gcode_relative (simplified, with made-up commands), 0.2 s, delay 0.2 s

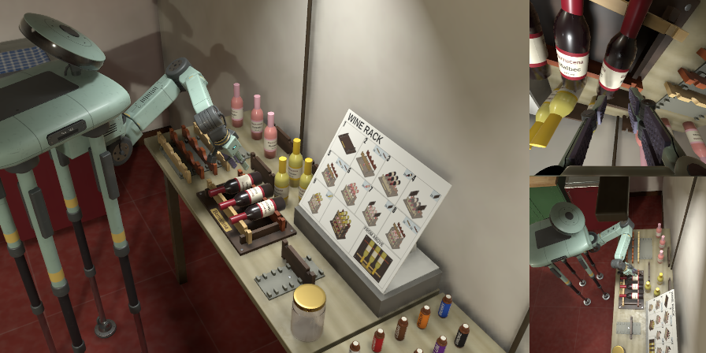R 482 -367 146, 47 -9 -88, 3 100 -9, 35. Base. Camera -630 -1403 1238, 61 51 -60, 65 -76 1

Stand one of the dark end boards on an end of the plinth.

G91 G1 X20.8 Y1.1 Z0.5 A-1.6 B4.8 C10.5 S35.2
